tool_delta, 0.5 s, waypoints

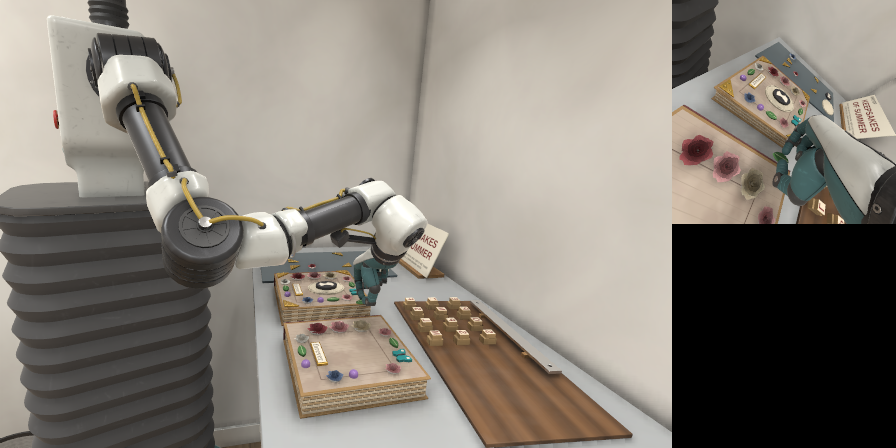R 77 325 681, 1 100 0, -25 0 97, 3, tips 18 34 107, 18 58 109, 7 45 62, -10 43 56, -22 42 51. Base. Camera 398, 1 23 97, 100 -5 0

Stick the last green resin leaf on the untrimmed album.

R536355500501501499497t500505497i501494497m500499501r500500500l500500500 B500500500
